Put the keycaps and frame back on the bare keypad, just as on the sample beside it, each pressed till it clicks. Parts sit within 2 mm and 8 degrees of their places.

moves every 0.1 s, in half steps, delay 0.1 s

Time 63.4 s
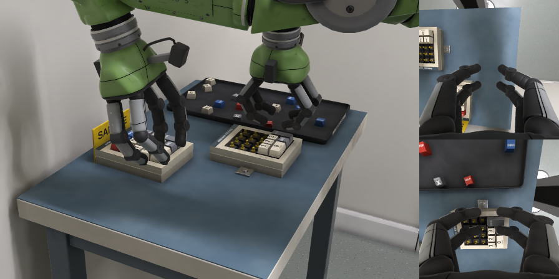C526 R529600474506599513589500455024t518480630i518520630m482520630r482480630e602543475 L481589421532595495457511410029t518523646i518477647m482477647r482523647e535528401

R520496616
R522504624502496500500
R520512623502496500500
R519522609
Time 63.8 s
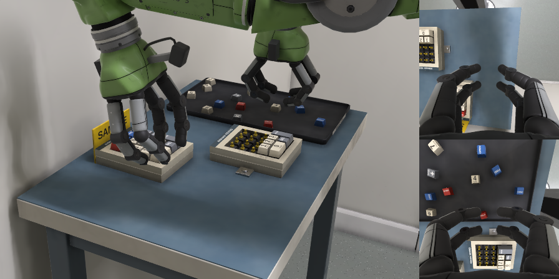C526 R533600498506599512591500458024t518480630i518520630m482520630r482480630e605543479 L481588422532595495457510410029t518523646i518477647m482477647r482523647e535528401

R516528587502498500500
R511532559
R508532533
R503522514502498502500
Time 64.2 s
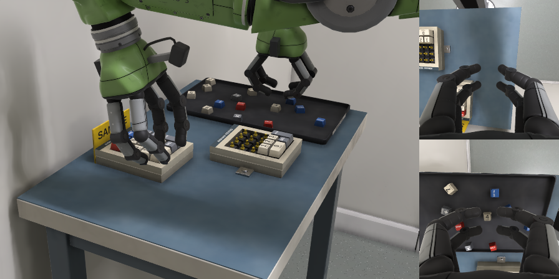C526 R536606514507599513591499459024t518480630i518520630m482520630r482480630e605545482 L481588422532595495457510410029t518523646i518477647m482477647r482523647e535528401

hold
hold
hold
R502510500t500503500i500498500m500498500r500503500
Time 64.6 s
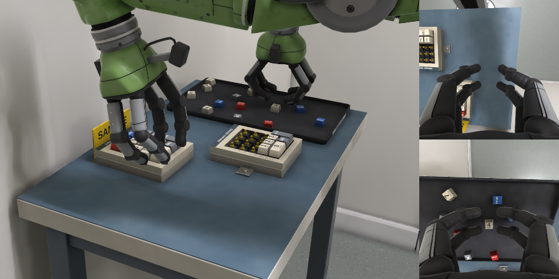C526 R535608515506599513591500459024t518480630i518520630m482520630r482480630e605545482 L481588421532595495457510410029t518523646i518477647m482477647r482523647e535528401

R502520500500502500500t500506500i500495500m500495500r500508500
R502516500r500505500
Ri500495500m500495500r500505500
Rt500502500i500495500m500495500r500505500
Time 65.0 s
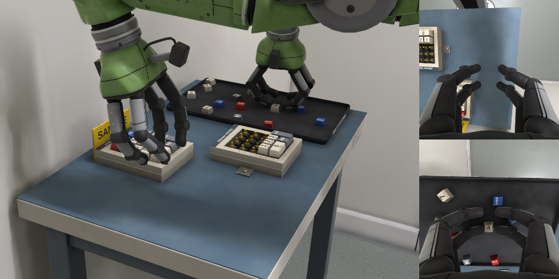C526 R535611515506599513591500459014t518486630i518516630m482516630r482485630e605546482 L481588422532595495457510410029t518523646i518477647m482477647r482523647e535528401

R502500500t500502500i500495500m500495500
Rt500503500r500503500
Rt500499500i500499500m500498499r500502499
Rt500500499i500497498m500495497r500505497
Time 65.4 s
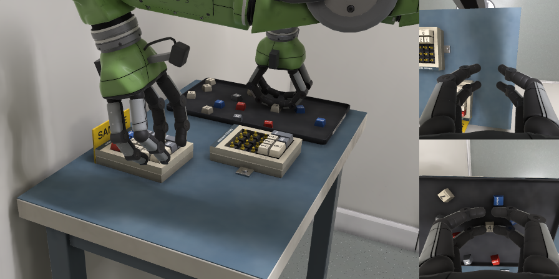C526 R535611515506599513591500459007t518488630i518511630m482514631r482487631e605546482 L481588421532595495457510410029t518523646i518477647m482477647r482523647e535528401

Rt500502497i500495496m500492495r500508495
Ri500494496m500491495r500509495
hold
Ri500498499
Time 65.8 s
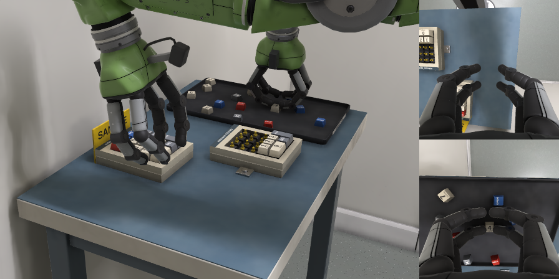C526 R535611515506599513591500459001t518490628i518506627m482514630r482487631e605546482 L481588422532595495457510410029t518523646i518477647m482477647r482523647e535528401

hold
R502498500
R502494502
R502486500500498500500
R498472492500492500500
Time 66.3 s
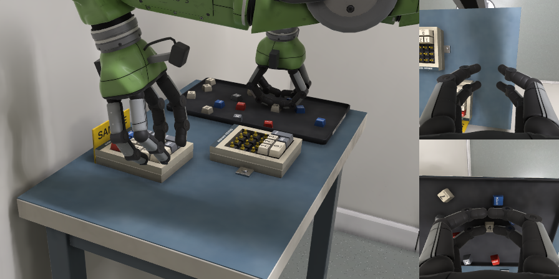C526 R536610515506599513591500459000t518490627i518505626m482514631r482487631e605546482 L481588422532595495457510410029t518523646i518477647m482477647r482523647e535528401

R493462479500484500500
R483458455500464500500
R472460431500444500500
R463466408500428500500
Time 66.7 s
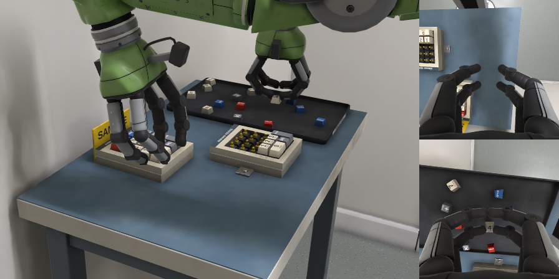C526 R533603509503599514597500476000t518490627i518505626m482514631r482487631e605543480 L481588422532595495457510410029t518523646i518477647m482477647r482523647e535528401

R458474397500420500500
R457484391500416500500
R458490389498414500500
R458494387498414500500
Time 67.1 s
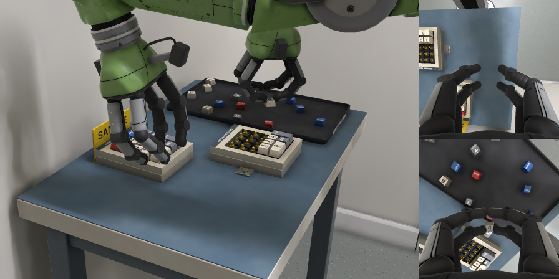C526 R524598488496599515594499533000t518490627i518505626m482514631r482487631e603542477 L481588421532595495457510410029t518523646i518477647m482477647r482523647e535528401

R458498389498416500500
R464504397498426500500
R472508412498438500500
R481512435498452500500
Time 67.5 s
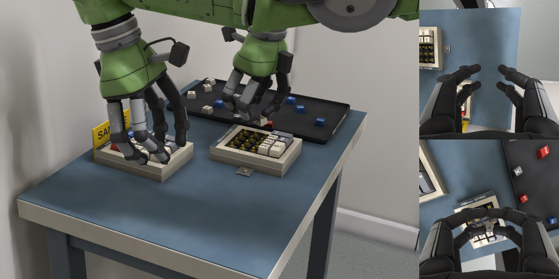C526 R515598465489599510562499578000t518490627i518505626m482514631r482487631e598540472 L481588421532595495457510410029t518523646i518477647m482477647r482523647e535528401

R488514458498468500500
R496508481497484503500
R501504494
R502500502498500500500
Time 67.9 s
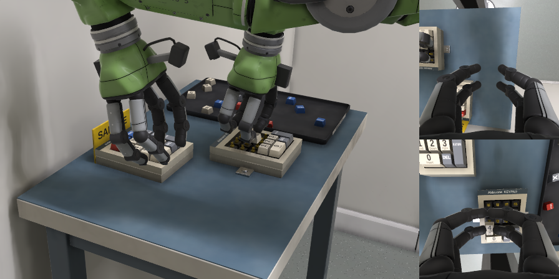C526 R513601457487599507545500589000t518490627i518505626m482514631r482487631e596541471 L481589421532595495457510410029t518523646i518477647m482477647r482523647e535528401

hold
R500498502
hold
hold
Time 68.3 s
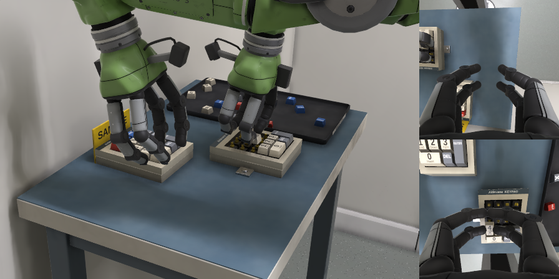C526 R513601457487599507546500589000t518490627i518505626m482514631r482487631e596541471 L481588421532595495457510410029t518523646i518477647m482477647r482523647e535528401

hold
R502504502
R504510501
R504514501
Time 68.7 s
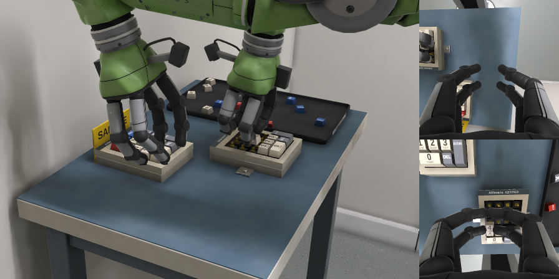C526 R513602458487599507546500589000t518490627i518505626m482514631r482487631e596541471 L481588421532595495457510410029t518523646i518477647m482477647r482523647e535528401

R502512500
R502508500
hold
hold
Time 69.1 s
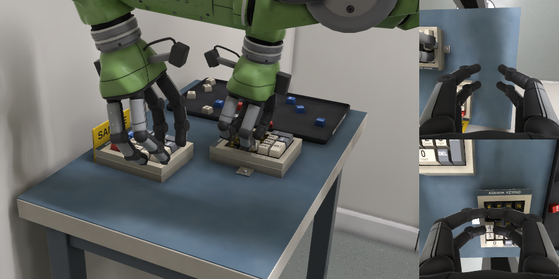C526 R513604457487599507546500589000t518490627i518505626m482514631r482487631e596542471 L481589421532595495457510410029t518523646i518477647m482477647r482523647e535528401

hold
R502500502t500499501i500501501m500493496r500508496
R502502502t500496502i500507503m500498498r500502498
Rt500492503i500513504m500504500r500495500
Rt500491502i500514503m500506500r500493500
R502498502m500507501r500492501
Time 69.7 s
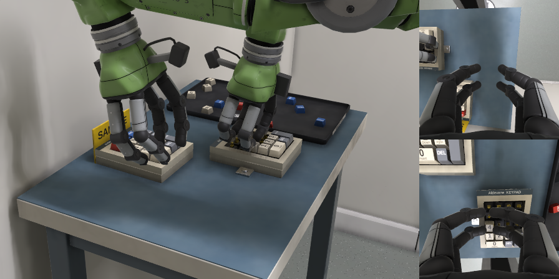C526 R513604458487599506546500589012t518485630i518513629m482514630r482486630e596542471 L481588421532595495457510410029t518523646i518477647m482477647r482523647e535528401

R503496503500502500500
R499488513500512500500m500502500r500498500
R496482526500526500500
R490482545500544500500
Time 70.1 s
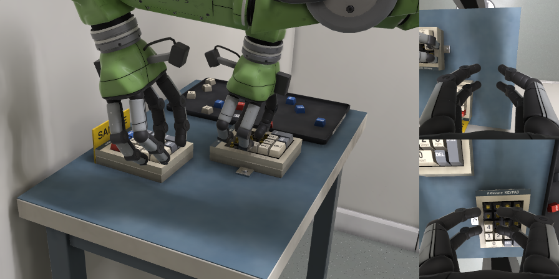C526 R512603459488599507551500586024t518480630i518520630m482520631r482480631e595541471 L481588421532595495457510410029t518523646i518477647m482477647r482523647e535528401

R490486562500560498500
R485488579498578498500
R484490590498590498500
R484492592498594498500
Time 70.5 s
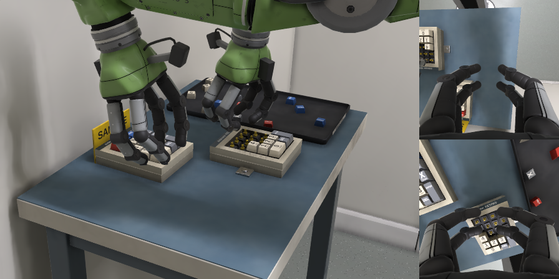C526 R509600473493599510584500554025t518480630i518520630m482520631r482480631e590540475 L481588421532595495457510410029t518523646i518477647m482477647r482523647e535528401

R486494589498596498500
R485498588498596500500
R487500585498596500500
R486500583496596501500
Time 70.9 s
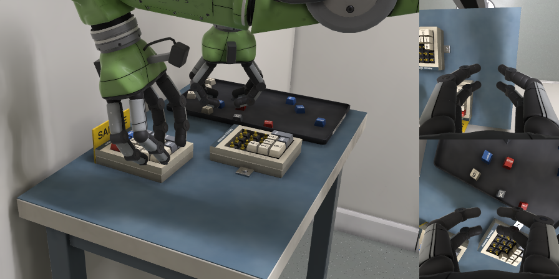C526 R506600492501599510599500488025t518480630i518520630m482520631r482480631e581538480 L481589421532595495457510410029t518523646i518477647m482477647r482523647e535528401

R484502582497596503500
R483504578498596502500e458480538 Le496502501
R482508576498598502500
R480510574499598504500
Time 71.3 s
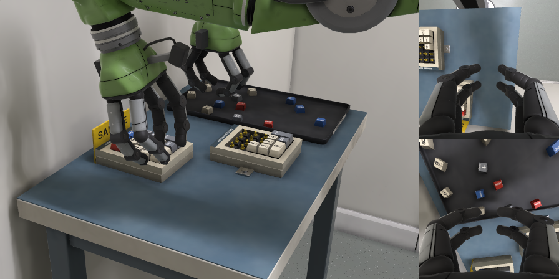C526 R502601508506600505569500427025t518480630i518520630m482520631r482480631e573535489 L481588421532595495457510410029t518523646i518477647m482477647r482523647e535528401

R477514571499594504500
R477516563501584504500
R481518553501572504500
R488522538501552504500
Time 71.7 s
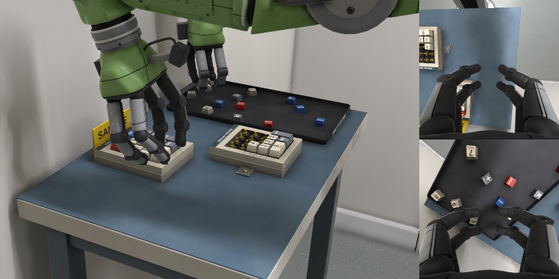C526 R497604522506600500512500401025t518480630i518520630m482520631r482480631e566532497 L481588422532595495457510410029t518523646i518477647m482477647r482523647e535528401

R493524522500534502500
R498516511500516502500
R501504504500506502500
hold
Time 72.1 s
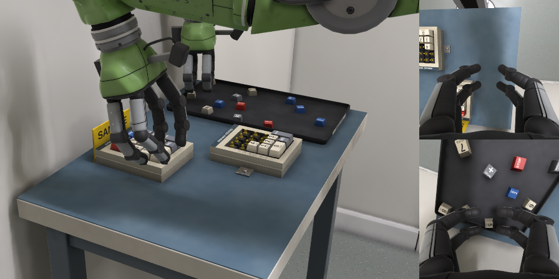C526 R495609526505600499490500400025t518480630i518520630m482520631r482480631e563530499 L481589422532595495457510410029t518523646i518477647m482477647r482523647e535528401

hold
hold
hold
R504510499t500506500i500495500m500495500r500505500
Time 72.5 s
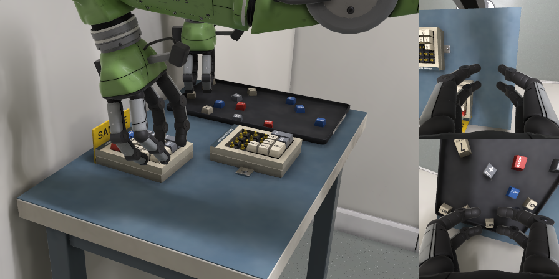C526 R495608526504600499490500401025t518480630i518520630m482520631r482480631e563530499 L481588421532595495457510410029t518523646i518477647m482477647r482523647e535528401

R503520497i500490500
R503516497i500495500m500495500r500505500
Rt500503500i500495500m500495500r500505500
Ri500497500m500495500r500505500
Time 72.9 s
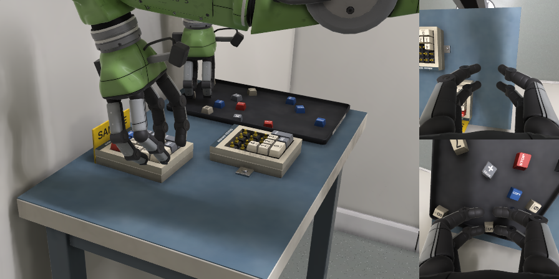C526 R495612526505600499490500400012t518486630i518514630m482515631r482485631e563530499 L481589422532595495457510410029t518523646i518477647m482477647r482523647e535528401

Rt500502500
Rt500501500i500499500m500499500r500501499
Rt500500499i500498498m500496498r500504497
Rt500501498i500496497m500494496r500506496
hold
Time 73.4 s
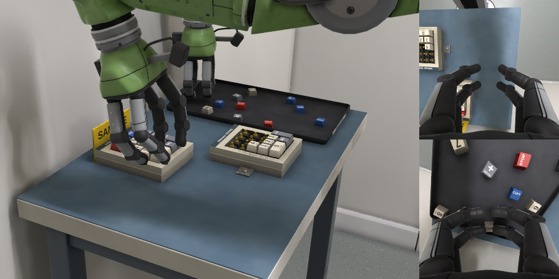C526 R495611526504600499490500400007t518487630i518510629m482513631r482487631e563530499 L481588421532595495457510410029t518523646i518477647m482477647r482523647e535528401

hold
Rt500501499i500498499m500493496r500507496
Ri500497499r500508496
Rt500502500m500492496r500509496
hold
R504494499t500501500
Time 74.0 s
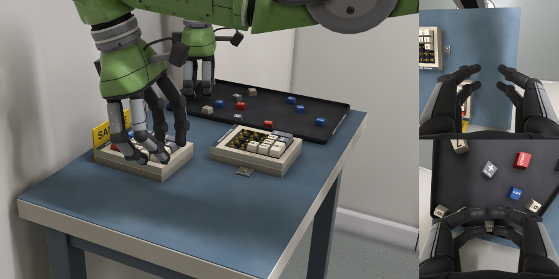C526 R495611526504600499490500400000t518490628i518505627m482513630r482487630e563530499 L481588421532595495457510410029t518523646i518477647m482477647r482523647e535528401

R506486499
R508472488500508500500
R512462473500520500500
R522458444500540500500
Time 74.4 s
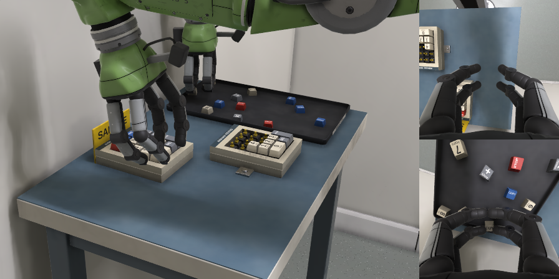C526 R496607524504600499484500401000t518490628i518505627m482513631r482487631e566532497 L481589422532595495457510410029t518523646i518477647m482477647r482523647e535528401

R530462417500560500500
R538470395500576500500
R538476387500586498500
R538484380498590498500
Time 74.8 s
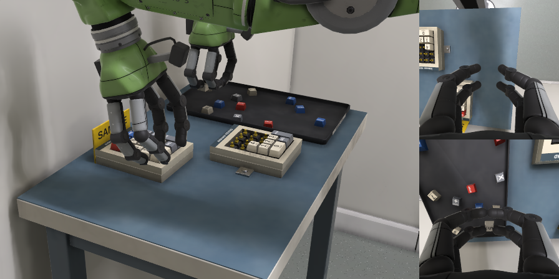C526 R503600504503600498438500421000t518490628i518505627m482513631r482487631e577540487 L481588421532595495457510410029t518523646i518477647m482477647r482523647e535528401

R534488381498592500500
R535492383498592498500
R533494386498590498500
R534498390498590500500
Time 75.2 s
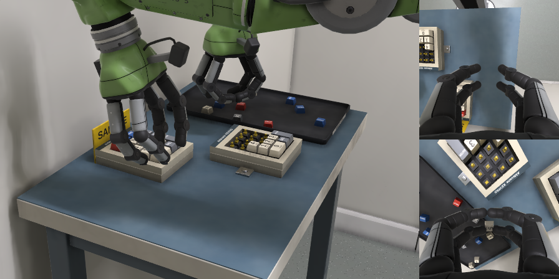C526 R510598480501600496403500475000t518490628i518505627m482513631r482487631e586546479 L481588421532595495457510410029t518523646i518477647m482477647r482523647e535528401

R535502393500588500500
R532506405498580498500
R525508420498568500500
R520512444498550500500
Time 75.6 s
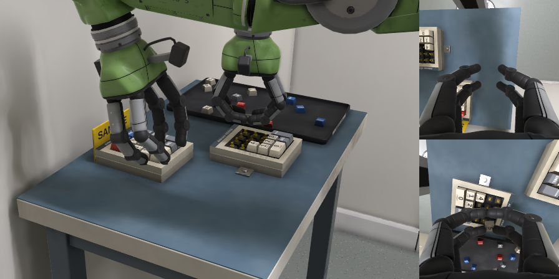C526 R516599460498600497405500531000t518490628i518505627m482513631r482487631e592550473 L481588421532595495457510410029t518523646i518477647m482477647r482523647e535528401

R514514464498534500500
R508510482498518500500
hold
hold
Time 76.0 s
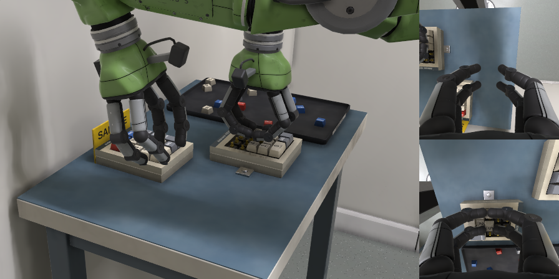C526 R517601455498600496411500546000t518490628i518505627m482513631r482487631e594551472 L481589421532595495457510410029t518523646i518477647m482477647r482523647e535528401

hold
R502504502
R502508502
R502510500
R502510500
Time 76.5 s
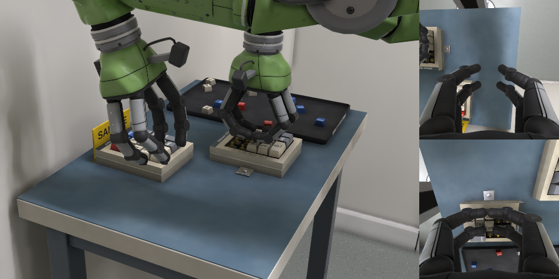C526 R517603455498600496411500545000t518490628i518505627m482513631r482487631e594552472 L481588421532595495457510410029t518523646i518477647m482477647r482523647e535528401

R502508500
R502502502
hold
hold
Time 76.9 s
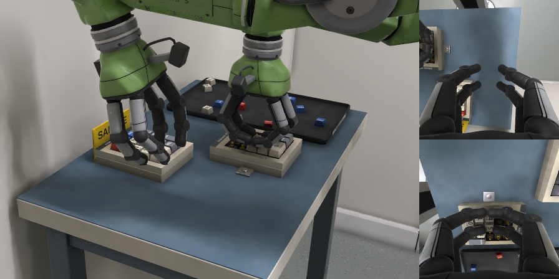C526 R517604455498600496411500545000t518490628i518505627m482513631r482487631e594552472 L481588421532595495457510410029t518523646i518477647m482477647r482523647e535528401

R502500502
R502502502t500498501i500503501m500495497r500505497
R502502502t500493502i500510503m500502499r500498499
Rt500491503i500514504m500506500r500494500
Rt500492502i500512503m500507500r500493500
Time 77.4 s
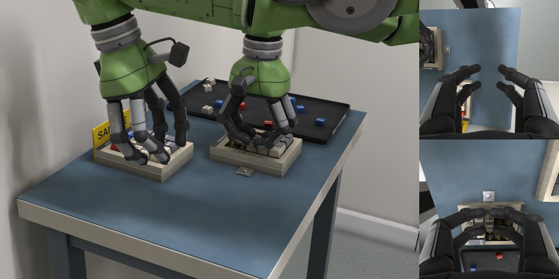C526 R517604456498600496411500545012t518484630i518512629m482514630r482486630e594552472 L481589421532595495457510410029t518523646i518477647m482477647r482523647e535528401

R502496502500498500500
R501488506500486500500
R499482515500472500500
R498482525498452500500i500501500
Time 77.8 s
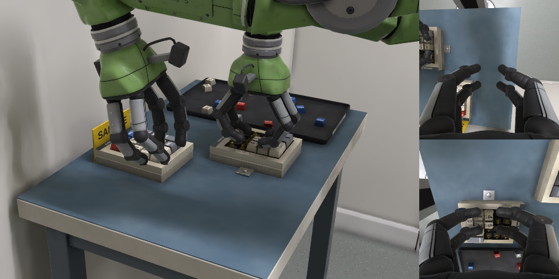C526 R517602457498600496407500536024t518480631i518519631m482520630r482480631e593551472 L481588421532595495457510410029t518523646i518477647m482477647r482523647e535528401

R498484535498434500500
R496488546496416501500
R494490555496402499500
R491492561498396498500
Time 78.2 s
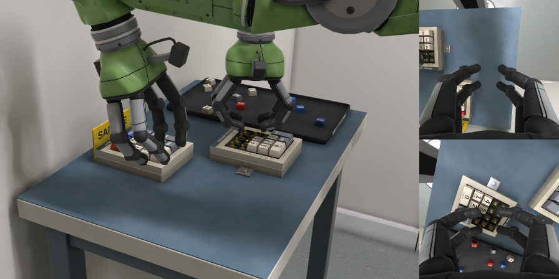C526 R516600466501600493402500481024t518480631i518520631m482520630r482480631e591549475 L481588421532595495457510410029t518523646i518477647m482477647r482523647e535528401

R490492564498394498500
R490496566498394498500
R489498568498394498500
R487500571500394498500
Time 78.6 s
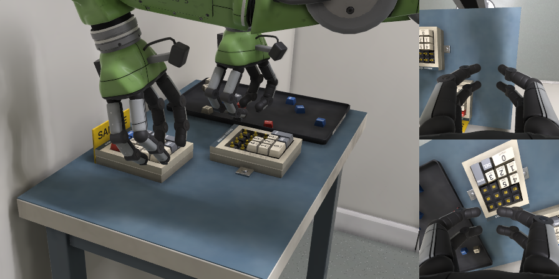C526 R513599479508600494442500419024t518480631i518520631m482520630r482480631e586545479 L481589421532595495457510410029t518523646i518477647m482477647r482523647e535528401

R484502571500394498500
R482506572501394496500
R478506573502394498500
R475508571502396498500
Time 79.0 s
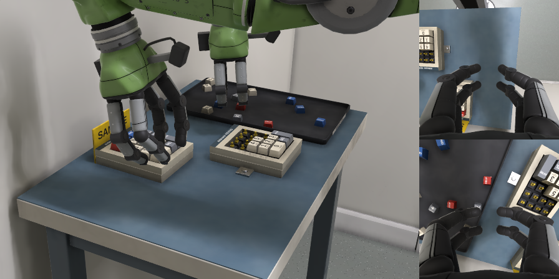C526 R509601494512599501513500401024t518480631i518520631m482520630r482480631e578539483 L481588421532595495457510410029t518523646i518477647m482477647r482523647e535528401

R473512570502398498500
R475518561503406497500
R477520552504420499500
R483524535502442502500
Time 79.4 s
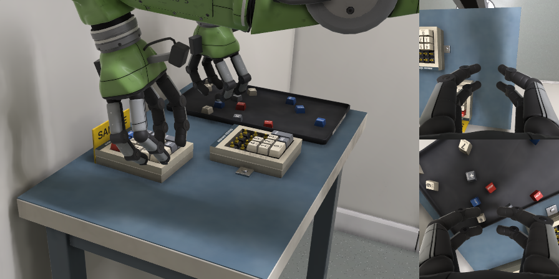C526 R503604508511599510571499430024t518480631i518520631m482520630r482480631e572536486 L481589421532595495457510410029t518523646i518477647m482477647r482523647e535528401

R489526523502462502500
R498518511500482502500
R501506504500494502500
hold
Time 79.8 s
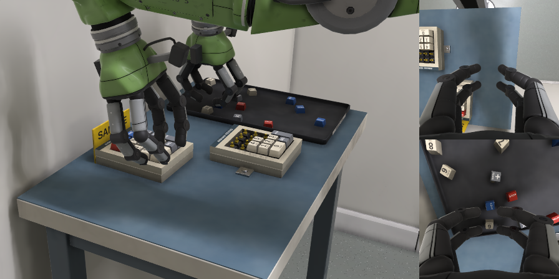C526 R502608511508599512582500443024t518480631i518520631m482520630r482480631e572536487 L481589421532595495457510410029t518523646i518477647m482477647r482523647e535528401

hold
R502508500500500500500t500503500i500497500m500497500r500503500
R502518500t500506500i500495500m500495500r500505500
R502516500i500495500
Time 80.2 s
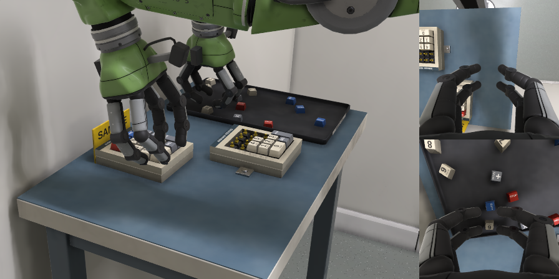C526 R501610511508599512583500444020t518482631i518518631m482518630r482482631e571536487 L481588421532595495457510410029t518523646i518477647m482477647r482523647e535528401

Ri500495500m500495500r500505500
Rt500503500i500495500m500495500r500505500
R504498501i500495500m500495500r500505500
Rt500503500
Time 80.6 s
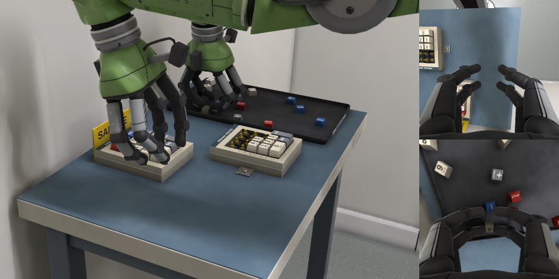C526 R501611511508599512583500444010t518487631i518512631m482514631r482487631e571537487 L481588421532595495457510410029t518523646i518477647m482477647r482523647e535528401

Rt500499499i500498499m500498499r500502499
Rt500501498i500496497m500495497r500506496
Rt500502497i500495496m500493495r500508495
Ri500495496m500492495
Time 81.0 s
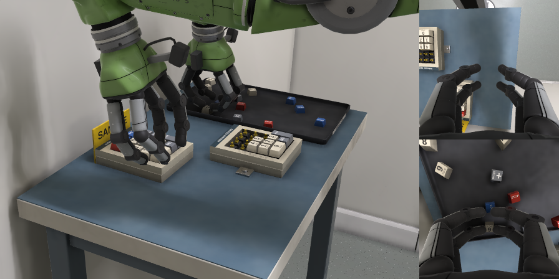C526 R502611511508599512583500444004t518488629i518508628m482514631r482487631e571537487 L481588421532595495457510410029t518523646i518477647m482477647r482523647e535528401

Ri500496498m500491495r500509495
Ri500498499
Ri500499500
R502498500
R502492500
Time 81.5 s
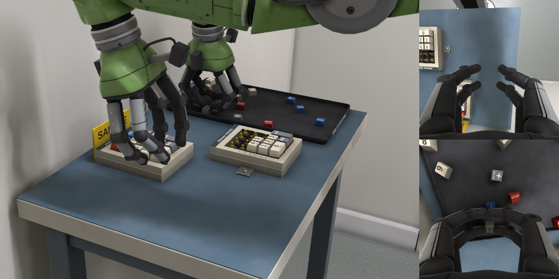C526 R502611511508599512583500444000t518490628i518505627m482514631r482487631e571537487 L481588421532595495457510410029t518523646i518477647m482477647r482523647e535528401

R503484497500502500500
R508470490500508500500
R515460478500520500500
R530454450500544500500
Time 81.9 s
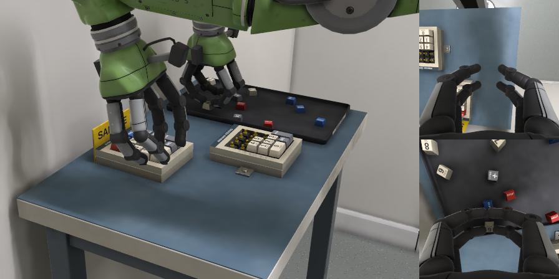C526 R503606509509599512579500438000t518490628i518505627m482514631r482487631e573537486 L481589422532595495457510410029t518523646i518477647m482477647r482523647e535528401

R548456421500568500500
R559466398500586500500
R562476385500596498500
R561486381500600498500
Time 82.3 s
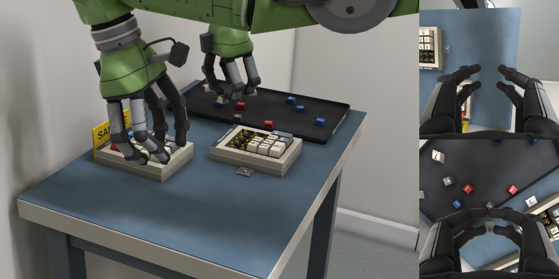C526 R514599490513599506533501406000t518490628i518505627m482514631r482487631e582540480 L481588421532595495457510410029t518523646i518477647m482477647r482523647e535528401

R555494383498598498500
R550502394498590498500
R541508411498576498500
R530514434498556498500
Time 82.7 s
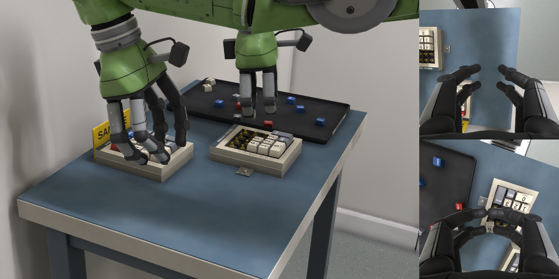C526 R523598468513599497472501404000t518490628i518505627m482514631r482487631e591546475 L481588421532595495457510410029t518523646i518477647m482477647r482523647e535528401

R522518454498538498500
R511510477498520498500
R506504492498508500500
hold
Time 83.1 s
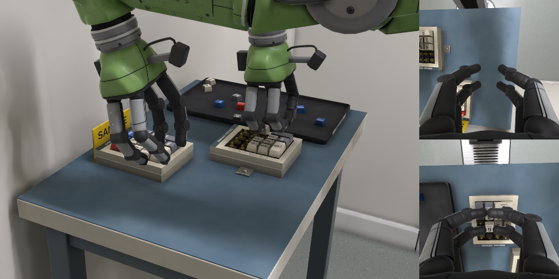C526 R526601461513599493455500411000t518490628i518505627m482514631r482487631e594548474 L481588421532595495457510410029t518523646i518477647m482477647r482523647e535528401

R502500502500500500500
hold
hold
hold
R502508500
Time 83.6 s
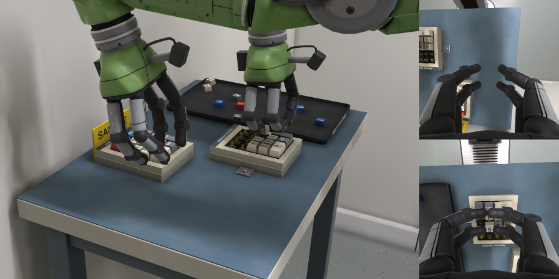C526 R526601461513599493455500411000t518490628i518505627m482514631r482487631e594548474 L481588421532595495457510410029t518523646i518477647m482477647r482523647e535528401

R502518500
hold
R502504502
hold
